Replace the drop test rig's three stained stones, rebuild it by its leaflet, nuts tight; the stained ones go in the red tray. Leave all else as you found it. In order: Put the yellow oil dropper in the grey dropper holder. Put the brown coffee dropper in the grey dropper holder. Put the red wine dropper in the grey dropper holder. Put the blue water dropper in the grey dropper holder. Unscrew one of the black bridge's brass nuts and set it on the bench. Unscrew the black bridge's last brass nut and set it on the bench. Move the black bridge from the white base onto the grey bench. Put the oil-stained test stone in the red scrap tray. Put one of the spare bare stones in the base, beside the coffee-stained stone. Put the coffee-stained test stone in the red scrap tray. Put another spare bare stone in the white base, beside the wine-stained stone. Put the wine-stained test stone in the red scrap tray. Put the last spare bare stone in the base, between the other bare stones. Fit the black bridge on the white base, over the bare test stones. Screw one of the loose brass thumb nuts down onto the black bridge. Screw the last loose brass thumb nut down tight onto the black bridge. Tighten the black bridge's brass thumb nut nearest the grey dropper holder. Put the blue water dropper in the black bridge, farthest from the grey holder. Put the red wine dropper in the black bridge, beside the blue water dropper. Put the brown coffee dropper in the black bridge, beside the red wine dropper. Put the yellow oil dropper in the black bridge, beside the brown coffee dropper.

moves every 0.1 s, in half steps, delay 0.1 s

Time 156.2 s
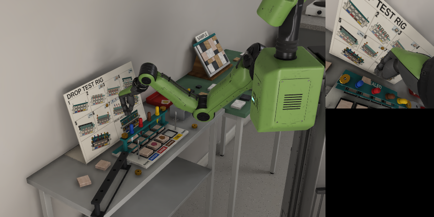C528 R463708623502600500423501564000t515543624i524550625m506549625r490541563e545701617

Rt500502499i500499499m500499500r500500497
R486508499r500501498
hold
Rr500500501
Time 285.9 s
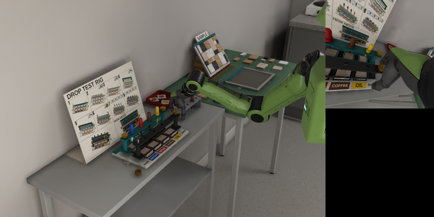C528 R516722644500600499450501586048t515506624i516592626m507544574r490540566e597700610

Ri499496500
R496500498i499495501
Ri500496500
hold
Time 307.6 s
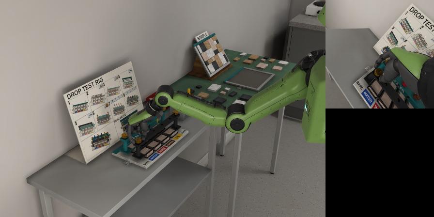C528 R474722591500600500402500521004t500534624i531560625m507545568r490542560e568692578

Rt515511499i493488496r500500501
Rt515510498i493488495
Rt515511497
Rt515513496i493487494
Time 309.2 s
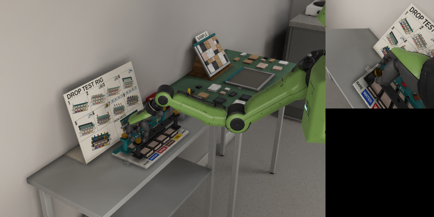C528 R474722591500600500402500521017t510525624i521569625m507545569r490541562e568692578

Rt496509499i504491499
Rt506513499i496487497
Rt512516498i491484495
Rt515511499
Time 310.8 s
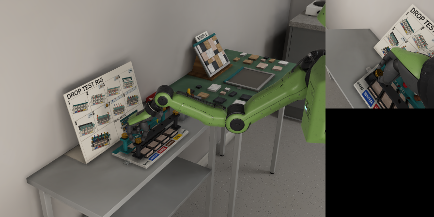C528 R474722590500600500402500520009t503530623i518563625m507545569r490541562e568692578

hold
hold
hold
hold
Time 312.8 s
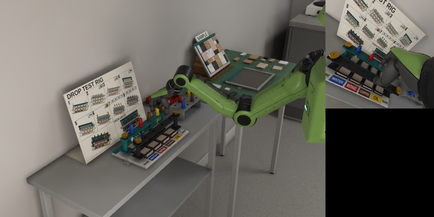C528 R497711624500600500421500562021t515521624i515572625m507544574r490540566e581697598

R555500581500538500500
R556498577500538500500
R550512569500534498500
R543532559500528498500
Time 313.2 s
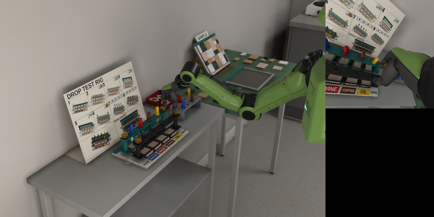C528 R508711640499600500441500581021t515521624i515572625m507544574r490540566e588696608

R528550540
R513556519
R504542502
R500520498
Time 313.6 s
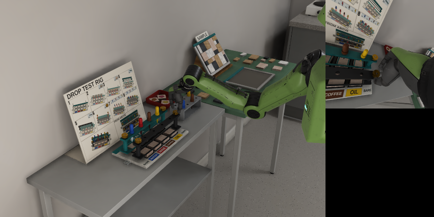C528 R514720649500600500451500587021t515521624i515572625m507544574r490540566e594697612

hold
hold
Rt500502500
Rt500505500i500496500
hold
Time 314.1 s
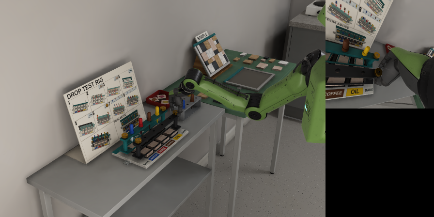C528 R514722649500600500451500587020t515522624i515572625m507544574r490540566e595698612

Rt500504500
Rt500503500i500496500
Rt500503500
Rt500503500i500496500
Rt500504499i500496499
Rt500510497i501490497m500500497r500501498
Rt501516495i502484495r500500497
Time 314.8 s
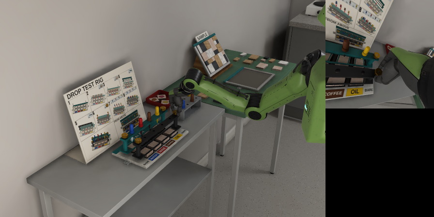C528 R514722649500600500451500587012t515528624i515566625m507544573r490540565e595698612

Rm500500497r500500497
Rt501516495i503484495m500500497r500500497
Rm500500497r500500497
Rm500500497r500500497
hold
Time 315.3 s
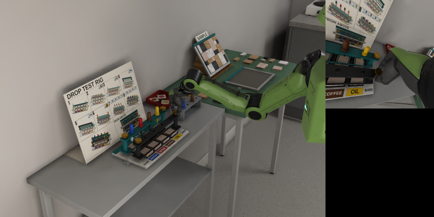C528 R514722649500600500451500587011t516529624i516565625m507544569r490540561e595698612

Rt500515496m500500497r500501497
hold
Rm500500497r500501498
hold
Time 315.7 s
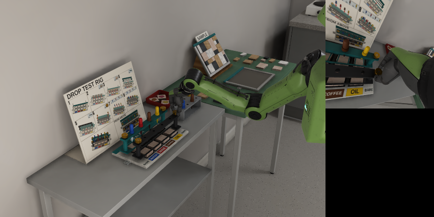C528 R514722649500600500451500587011t516529624i516565625m507544566r490541558e595698612

Rm500501498r500501499
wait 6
Rt501514496i502487496m500500501r500500501
Rt500499500i500501500m500500502r500499502
Rt499495500i500505500m500500503
Rt495496500i505503500r500499502
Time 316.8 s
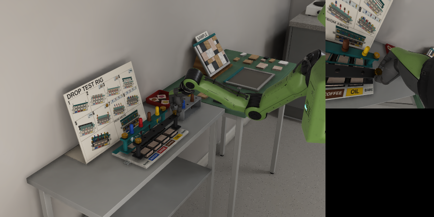C528 R514722649500600500451500587013t516528624i516567625m507545565r490542558e595698612

Rt489500500i511500500m500500502r500500502
Rt485506500i514495500m500500502r500500502
Rt487508500i511493500r500500502
Rt497510500i503491499
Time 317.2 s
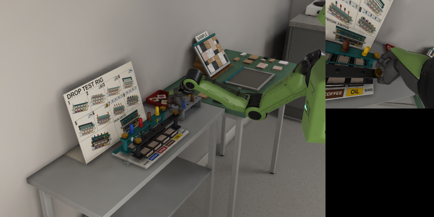C528 R514722649500600500451500587012t502528624i529566625m507545567r490541560e595698612

Rt507513499i495487497m500500501
Rt513516497i491484495r500500501
Rt515510499i493488496m500500501
Rt515510498
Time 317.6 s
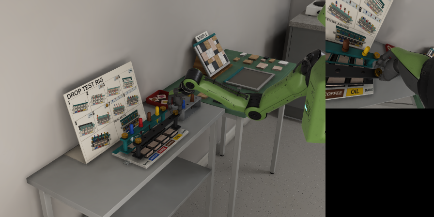C528 R514722649500600500451500587001t502536624i529559625m507545569r490541561e595698612

Ri494488495m500500501
Rt515512496i493487494
R500500498500500500500t515513495
Rt515515494i493486493
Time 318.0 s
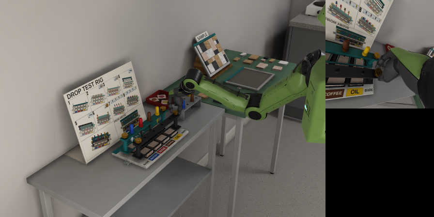C528 R514722649500600500451500587005t504533624i525561625m507545569r490541562e595698612

Rt516516494
Rt515517494i495484494r500500501
hold
Rt507499500i496501500
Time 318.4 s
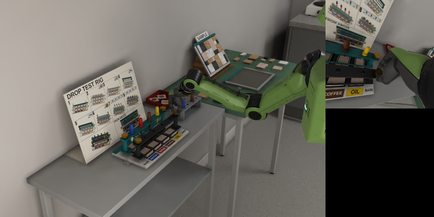C528 R514722649500600500451500587010t511530624i517564625m507545570r490541562e595698612

Rt506496500i498504500
Rt505495500i499505500
Rt499497500i502503500
Rt490499500i508500500
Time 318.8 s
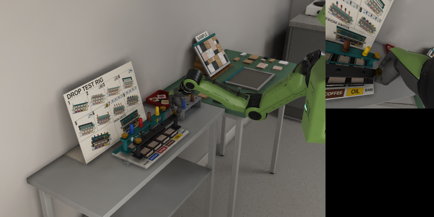C528 R514722648500600500451500587017t517525624i515569625m507545570r490541563e595698612

Rt484504500i514496500
Rt484508500i514493500
Rt493509500i508492500
Rt504512499i499489498
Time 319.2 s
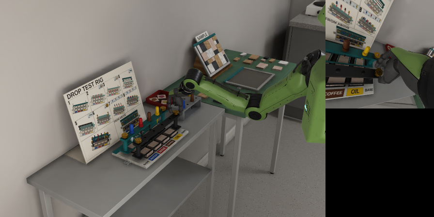C528 R514722648500600500451500587010t500530624i531564625m507545570r490541563e595698612

Rt511516498i492484495
Rt513516497i491484494
Rt514511498i493487495
Ri493488495
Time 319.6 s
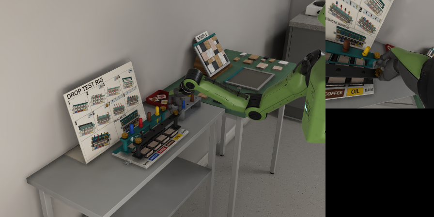C528 R514722648500600500451500587002t502535624i529559625m507545570r490541563e595698612

Rt515512497
Rt515513496i492487494
Rt516514495
Rt516515494i493485493
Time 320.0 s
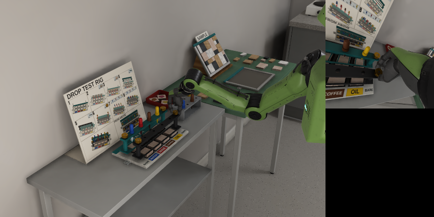C528 R514722649500600500451500587005t504533624i524562625m507545570r490541563e595698612

Rt516516494i495484494
hold
Rt513519494
Rt507513496i500487496
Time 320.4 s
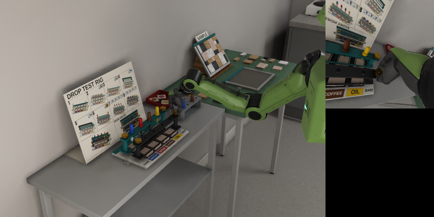C528 R514722649500600500451500587010t510530624i517564625m507545570r490541563e595698611

Rt507502499i499498499
Rt507495500i498505500
hold
hold
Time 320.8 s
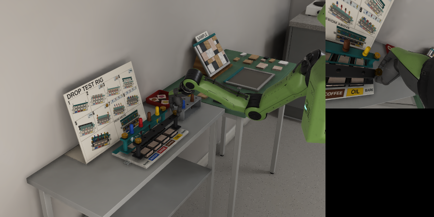C528 R514722648500600500451500587015t516527624i515568625m507545570r490541563e595698611

Rt499498500i500501500
Ri501501500
Rt500501500i500499500
Rt499500500i499500500m500500502r500500501
Ri499500500m499500502r500499503
Ri501500500m499500502r500499503
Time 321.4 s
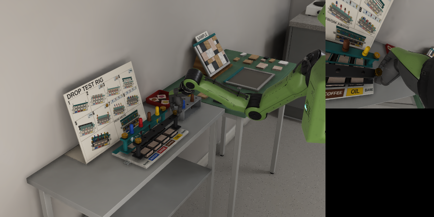C528 R514722648500600500451500587017t516525624i515570625m507545571r490541563e595698612

R500488500m500500502
R500462500500502500500
R500450500i499500500
R500468500500502500500i499500500m500499501
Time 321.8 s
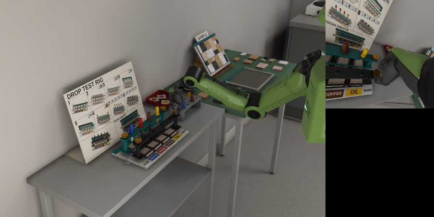C528 R514717649500600500452500588018t516525624i516570625m507545573r490540566e594697612

hold
R500500500
Rm500500501
Rt499499501i500501500
Rt499492502i501508501m499500510
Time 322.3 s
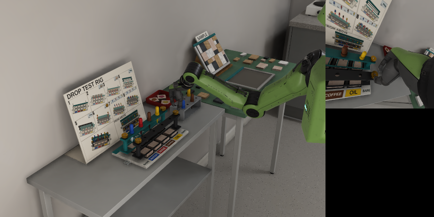C528 R514715649500600500452500588017t516524624i515570625m507544574r490540566e593696613

Rt500482502i503520502m498508529
Rt500472500i506528500m498538546
Rt500473497i507525497m499552538
Rt500482496m502551517
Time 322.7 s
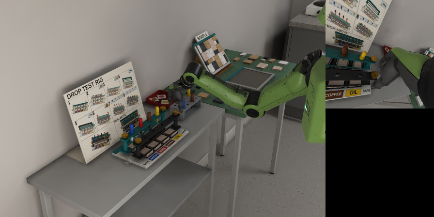C528 R514715649500600500452500588066t515500626i520596627m504566617r490540566e593696613

Rt500491498m502524503
Rm501512499
hold
Ri501500501
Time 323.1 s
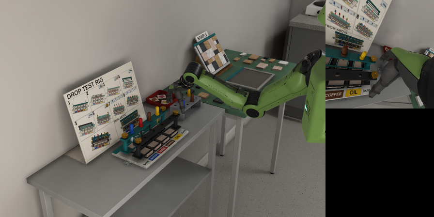C528 R514715649500600500452500588096t515488623i523605624m506604625r490540566e593696613

R505498512500506500500t500507501i501488501m500491500
R514496543500518500500t500516501i500484501m500487500
R524494573500528500500t500516501i500487500m500487500
R531494592500534500500t500513500i500488500m500487500
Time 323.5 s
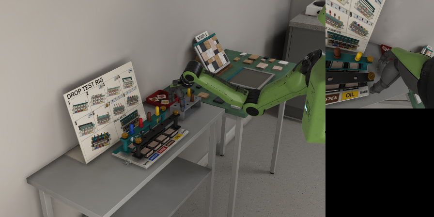C528 R516715654500600500459500591079t515499624i524591625m506595625r490540566e593695614

R534492600500536500500t500514500i500487500m500488500
R536490604502534502500t500514500i500487500m500488500
R533508590502526500500t500512500i500488500m500488500
R523544557t500510500i500489500m500488500
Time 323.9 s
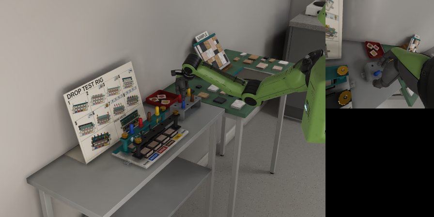C528 R522713674500600500482500598046t515516624i524576625m506579625r490540566e593687622

R512568527t500509500i500495500m500489500
R506572506502496500500t500502500i500496500m500495500
R502552500t500503500m500497500
R502528498t500503499
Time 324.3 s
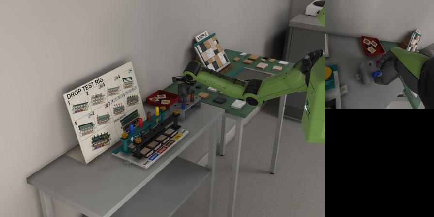C528 R525726680500600500484500599028t515524624i524567625m506568625r490540566e595688623

R500508500500500500500t501516496i499492498m500492498r500500498
Rt500503500i500498500m500499500r500500501
Rt501510497i499495498m500495498r500500499
Rt500498502i501498501m500497501r500500501
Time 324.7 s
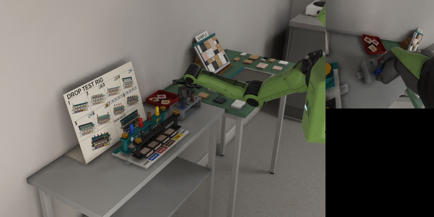C528 R525728680500600500484500599015t515533623i523563625m506564624r490540566e595689622

Rm500497501
Rt499493502i501504501m500498501
Ri500505500m500496500
Rt500496500m500496500
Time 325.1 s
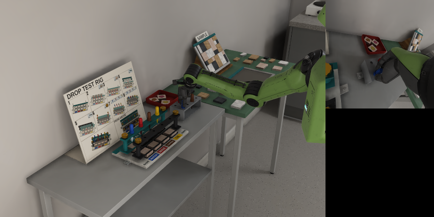C528 R525728680500600500484500599016t515530624i524563625m506560625r490540566e595689622

Rm500496500
Rm500496500
Rm500495500
Rm500495500
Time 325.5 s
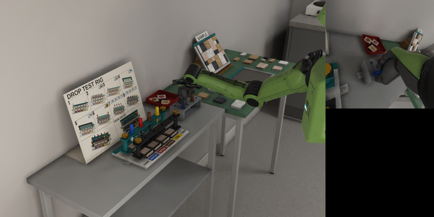C528 R525728680500600500484500599017t515528624i524566625m506554625r490540566e595689622

Rt500505499i500498499m500500499
Rt501508498i499497499m500499498r500500497
Rt500506499
Rt500503500r500500497
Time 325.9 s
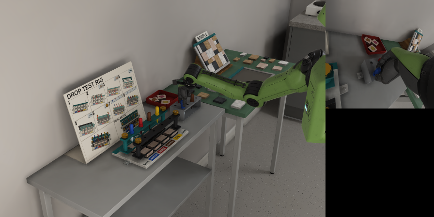C528 R525728680500600500484500599010t515533623i523563624m506552624r490540564e595689622

Rr500500497
Rt500501501i501498501m500498501r500500503
Rt500502501
Rt500503501i500497501
